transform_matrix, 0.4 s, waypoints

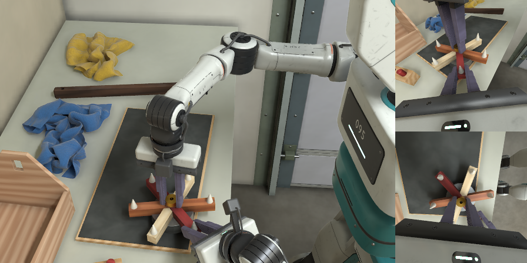R 535 -28 76, 0 0 -100, -95 32 0, 27. L 493 43 55, 41 -71 -58, -87 -50 0, 21. Base. Camera 540 700 940, -7 -74 -67, -100 9 0
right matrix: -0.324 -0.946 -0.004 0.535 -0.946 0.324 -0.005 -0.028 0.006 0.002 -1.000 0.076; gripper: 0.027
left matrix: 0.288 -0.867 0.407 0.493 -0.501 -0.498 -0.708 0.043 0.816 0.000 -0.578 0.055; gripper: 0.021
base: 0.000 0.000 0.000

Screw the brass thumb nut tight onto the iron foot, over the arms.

right matrix: -0.257 -0.967 -0.004 0.535 -0.966 0.257 -0.005 -0.028 0.005 0.003 -1.000 0.076; gripper: 0.038
left matrix: 0.290 -0.867 0.406 0.493 -0.505 -0.499 -0.705 0.043 0.813 -0.001 -0.582 0.054; gripper: 0.000
